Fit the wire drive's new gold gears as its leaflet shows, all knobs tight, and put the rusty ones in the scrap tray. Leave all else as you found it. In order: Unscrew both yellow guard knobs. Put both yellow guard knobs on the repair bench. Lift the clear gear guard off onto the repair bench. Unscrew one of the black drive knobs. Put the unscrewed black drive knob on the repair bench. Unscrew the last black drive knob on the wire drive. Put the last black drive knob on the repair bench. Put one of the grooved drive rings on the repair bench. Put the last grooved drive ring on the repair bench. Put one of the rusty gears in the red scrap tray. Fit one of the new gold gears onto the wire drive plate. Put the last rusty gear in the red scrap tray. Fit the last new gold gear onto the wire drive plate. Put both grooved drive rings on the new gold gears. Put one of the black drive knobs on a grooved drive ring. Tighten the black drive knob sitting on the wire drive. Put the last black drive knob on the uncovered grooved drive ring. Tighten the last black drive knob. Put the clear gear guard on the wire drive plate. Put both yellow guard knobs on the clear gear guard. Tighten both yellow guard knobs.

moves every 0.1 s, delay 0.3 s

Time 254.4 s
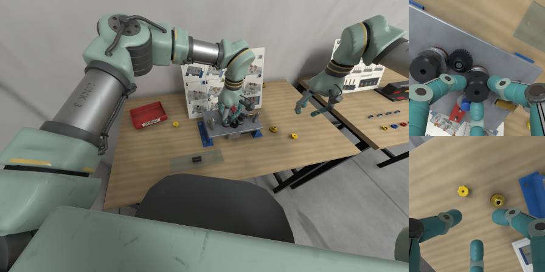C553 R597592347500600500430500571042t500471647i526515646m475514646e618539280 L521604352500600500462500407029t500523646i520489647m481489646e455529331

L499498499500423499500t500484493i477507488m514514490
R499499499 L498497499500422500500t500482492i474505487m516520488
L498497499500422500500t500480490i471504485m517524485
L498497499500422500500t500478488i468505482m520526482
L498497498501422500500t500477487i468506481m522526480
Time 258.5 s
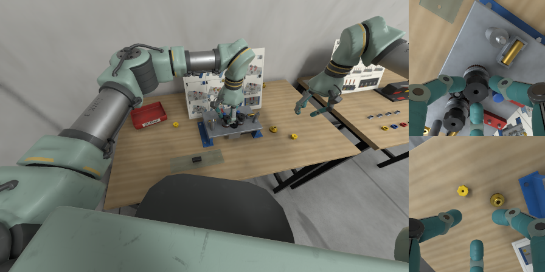C553 R597592347500600500430500571042t500471647i526515646m475514646e619539280 L521604352500600500414500552035t500526646i520487646m477486646e453542333

L499498499500574500500
L499499499500574500500
L499499498500575500500i501499500
L499498499500575500500t500502501i504498501
L498498499500575500500i504498501
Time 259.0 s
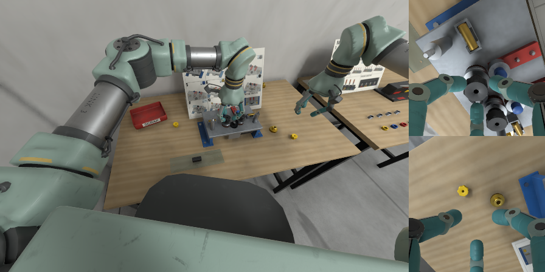C553 R597592347500600500430500571042t500471647i526515646m475514646e619539280 L521603352500600500498500600034t500525645i520489645m476487646e454538333

L499498499500575499500m499499501
L498499499500575499500t500502501i502498501
L499499499500575499500t500502500
L498499498500574500500i501499500m499500500
L499498499500574500500m499500500
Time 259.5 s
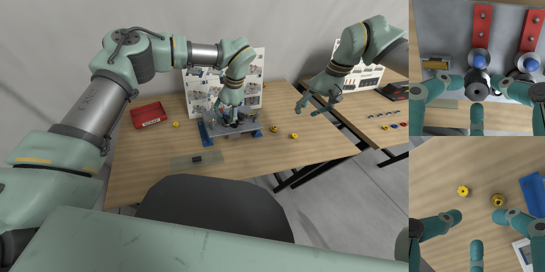C553 R597591347500600500430500571042t500471647i526515646m475514646e618539280 L521603352500600500584500555039t500527646i523487646m476486646e454534332

L499498498500574500500i501500500
L499499499500575500500
L499499499500575500500
L498499499500575500500
L499498499500574500500
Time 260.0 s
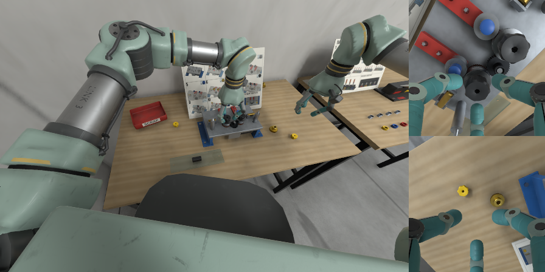C553 R597592347500600500430500571042t500471647i526515646m475514646e618539280 L521603352500600500587500450042t500529646i525486646m475486647e455531331

L499498499500574500500
L499499499500571500500
L499499499500553500500
hold
hold
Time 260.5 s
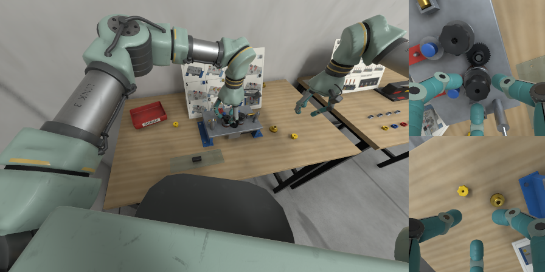C553 R597592347500600500430500571042t500471647i526515646m475514646e618539280 L521603352500600500514500401042t500529646i525486646m475486647e455529331

hold
hold
hold
L498500499t500496500i496502500m505502500
L498501499500500499500
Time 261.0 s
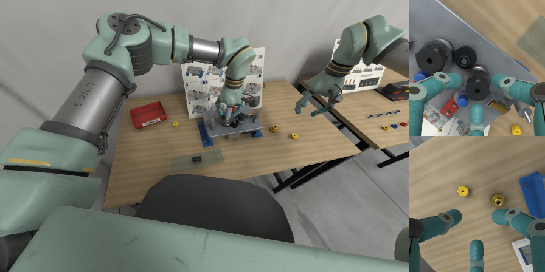C553 R597592347500600500430500571042t500471647i526515646m475514646e618539280 L521603352500600500478500403042t500529646i525486646m475486647e456528331

L498502499t500496500i496502500m505502500
Lt500496500i496502500m505503500
Lt500496500i496502500
L499499499500496500500t500496500i496502500
L499499498500477500500t500494498i492505496m509505496
L499499499500454500500t500485493i480512489m520512488
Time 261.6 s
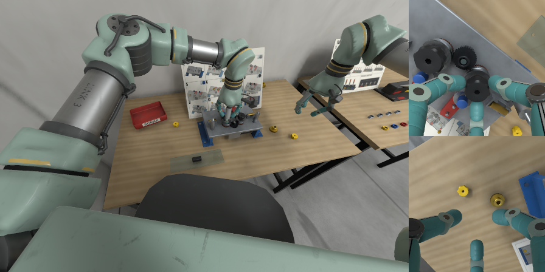C553 R597591347500600500430500571042t500471647i526515646m475514646e619539280 L521604352500600500478500403029t500523647i520488647m481489647e455529331

L498499499500435500500t500478488i473516482m527516481e500508502
L499498499500426500500t500481490i476514485m524515484
L499498499500423500500m522514485
L499497499500423500500m523514485
L499497499500422499500t500480490i475514484m524515484
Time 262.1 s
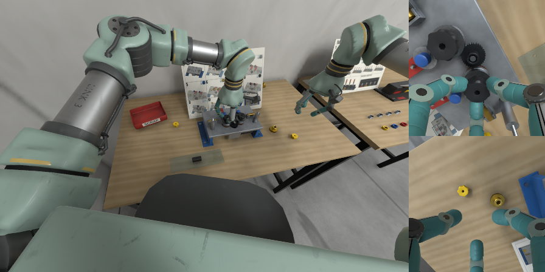C553 R597592347500600500430500571042t500471647i526515646m475514646e619539280 L521604352500600500543500410025t500521646i518490646m484490646e455531331

L499497499501422500500
L499497499501422500500
L499497500501422500500
L499497500500422500500e502511502
L499497500500422500500
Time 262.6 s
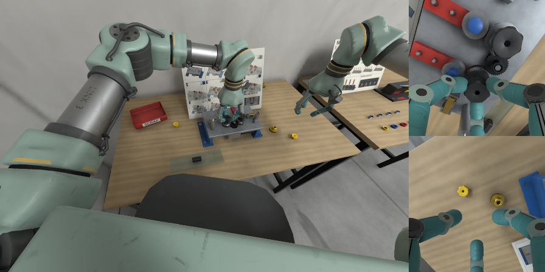C553 R597592347500600500430500571042t500471647i526515646m475514646e619539280 L521604352500600500598500482024t500521646i518489646m484490646e454533332

L498497500500422500500
L498497500501423500500
L498497500501423500500i476516484
L498497500501422500500
L498497500500422500500
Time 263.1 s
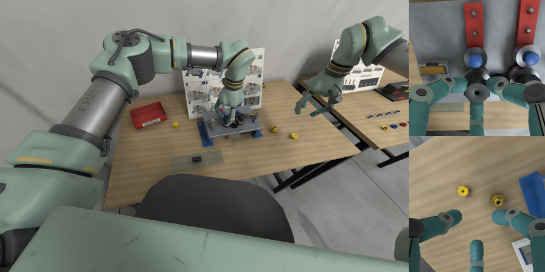C553 R597592347500600500430500571042t500471647i526515646m475514646e618539280 L521604352500600500565500576024t500521646i517489646m483490646e454536333

L498497500500422500500
L498497500500422500500
L498497500500422500500
L497497499500422500500e502516502
L497497499500422500500t500481490m523515485
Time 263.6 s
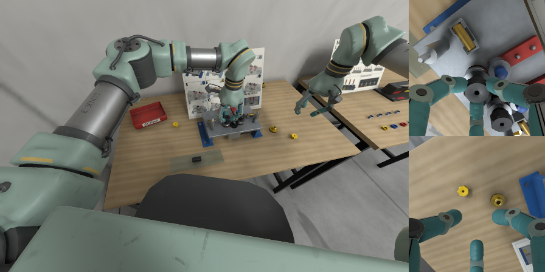C553 R597592347500600500430500571042t500471647i526515646m475514646e618539280 L521604352500600500457500590024t500521646i518489646m484490646e453540333

L497497499500422500500
L497497499500422500500
L497497499500422500500
L498497498500426500500
L498497498500445500500
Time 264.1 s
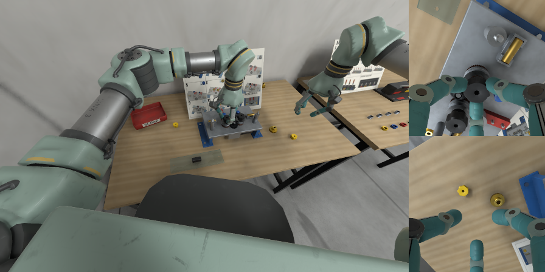C553 R596592347500600500430500571042t500471647i526515646m475514646e618540280 L521605352500600499402500518024t500521646i518489646m484490646e453546333

hold
hold
hold
hold
hold
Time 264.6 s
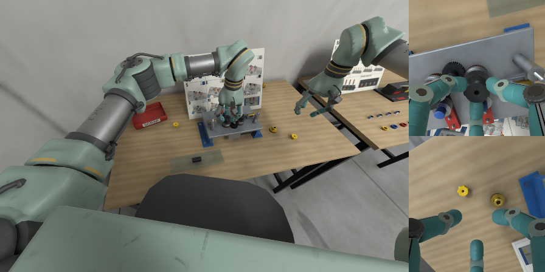C553 R597592347500600500430500571042t500471647i526515646m475514646e618540280 L521605352500600500412500452024t500521646i518489646m484490646e453550334

Lt500490495i487509493m513508493
L498497498500504500500t500501500i499500500m501500500
L498497498500523500500t500502500i501499500m499499500
L498497498500546500500t500502500i502499500m498499500
L498497499500565500500t500503500i503499500m497499500
L499497499500574500500t500504500i504499499m495497499
L499497499500577500500t500504501i504499500m495496500
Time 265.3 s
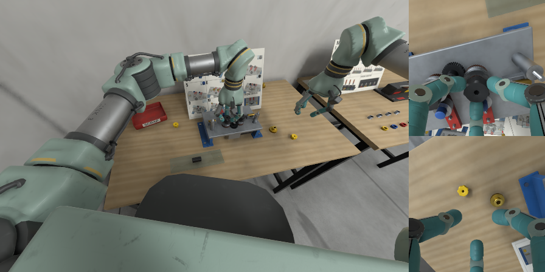C553 R597592347500600500430500571042t500471647i526515646m475514646e619540280 L521604352500600500405500468030t500523646i520487646m481489646e453548334

L499498499500577500500i503499500m496497500
L499498499500578500500t500502501m498499501
L499498499500577500500
L499498499500578500500t500501500
L499498499500578500500
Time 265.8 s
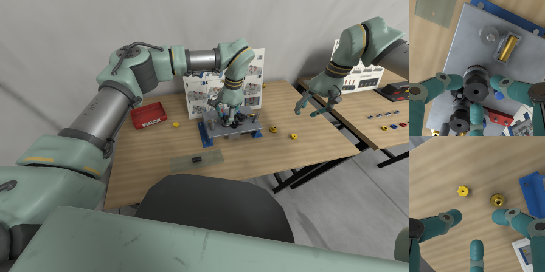C553 R597592347500600500430500571042t500471647i526515646m475514646e619540280 L521604352500600500430500571040t500528647i524486646m475485647e453542333

L499498498500578500500
L499499498500577500500
L499499499500577499500e502496499
L499499499500577499500
L498499499500578500500
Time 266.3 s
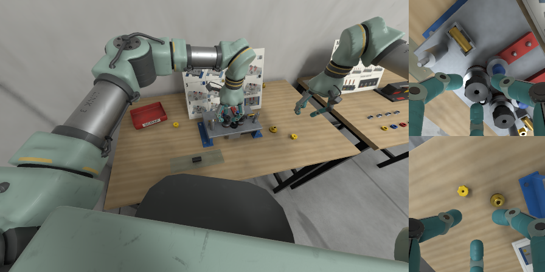C553 R597592347500600500430500571042t500471647i526515646m475514646e619540280 L521604352499600500526500596041t500528647i524486646m475486647e454537333

L498498499500578500500
L499498499500578500500
L499498499500578500500
L499499499500577500500
L498499499500577499500
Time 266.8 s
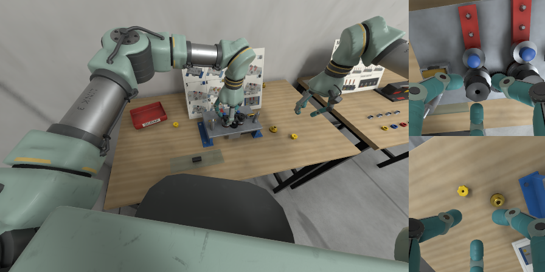C553 R597592347500600500430500571042t500471647i526515646m475514646e619539280 L521603352499600500597500525041t500529647i524486646m475486647e454534332

L498499499500577499500
L498498499500578499500
L499498499500578500500
L499498499500578500500
L499499499500578500500
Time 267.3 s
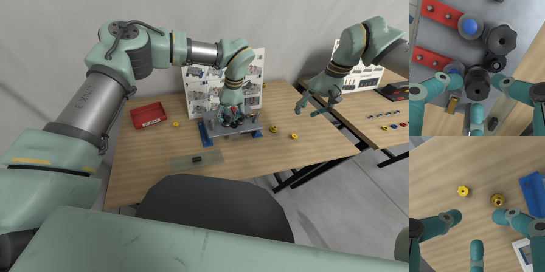C553 R597592347500600500430500571042t500471647i526515646m475514646e619539280 L521603352501600500570500429041t500529647i524486646m475486647e454531331

L499499499500574500500
L499499499500554500500
L499499499500531500500
hold
hold
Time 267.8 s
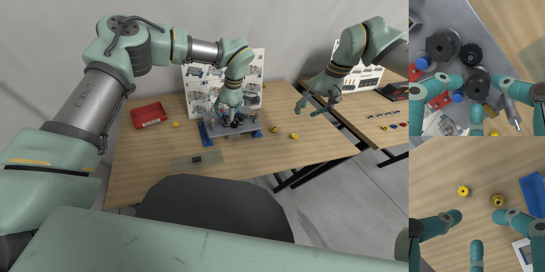C553 R597592347500600500430500571042t500471647i526515646m475514646e619539280 L521603352500600500488500401041t500529647i524486646m475486647e455529331

hold
hold
L499500498t500495500i497502501m505503500
L499501498501500500500
Lt500495500i496502500m505503500
Lt500495500i495503500m504503500
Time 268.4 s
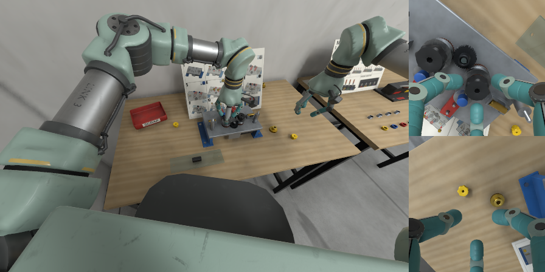C553 R597592347500600500430500571042t500471647i526515646m475514646e619539280 L521604352500600500478500402040t500528647i524486646m476486647e455529331

Lt500496499i494503498m505503498
L499499499500496500500t500487494i483510491m517510491
L499499499500477500500t500478489i474515483m527516482
L499499499500454500500t500479489
L499498499500435500500t500483492i479512488m521514487e501510502
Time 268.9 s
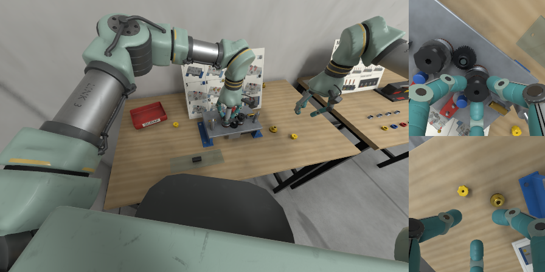C553 R597592347500600500430500571042t500471647i526515646m475514646e619539280 L521604352500600500478500402027t500522646i519489646m482489646e455529331

L499498499500426500500t500487494i484508492m516511491
L499498499500424499500t500486494i482509491m517512490
L499498499501423500500t500484492i480510489m520514488
L499498499501423500500t500482491i477512487m522515486
L499498499500422500500t500481490i477512486m523515485
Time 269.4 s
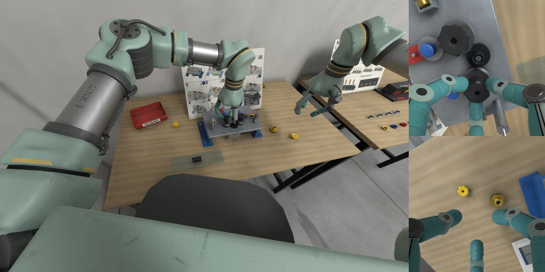C553 R597592347500600500430500571042t500471647i526515646m475514646e619539280 L521604352500600500552500415025t500521646i518490646m483489646e455531331

L499498499500422500500
L498498499500422500500
L498498499501422500500i477513486m523516485
L498498499501422500500
L498498499501422500500t500481490i476513485m524516484
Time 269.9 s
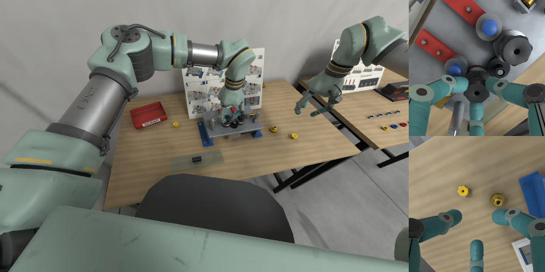C553 R597592347500600500430500571042t500471647i526515646m475514646e619539280 L521604352500600500599501513025t500520646i518490646m483489646e454534332

L498498499500422500500
L499498499500422500500
L499498499500422500500
L499498499500422500500
L498498499500423500500e501515502
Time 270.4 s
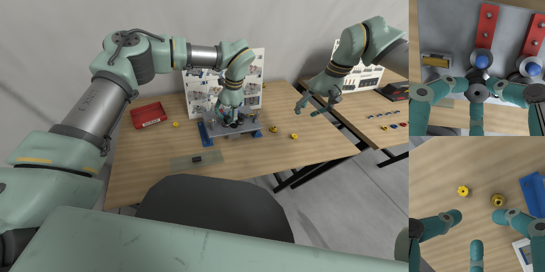C553 R597592347500600500430500571042t500471647i526515646m475514646e618539280 L521604352500600500538501592025t500520646i517490645m483489646e454536332

L498498499500423500500
L498498499500422500500
L498498499500422500500t500480490m524517484
L498498499500422500500
L498498499500422500500
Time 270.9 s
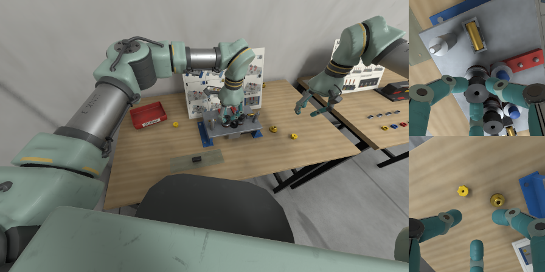C553 R597592347500600500430500571042t500471647i526515646m475514646e618539280 L521604352500600499448501585025t500520646i517490645m483489646e453541333

L499498499500422500500
L499498499500422500500
L499497499500426500500
L498498499500446500500
L498498499500469500500
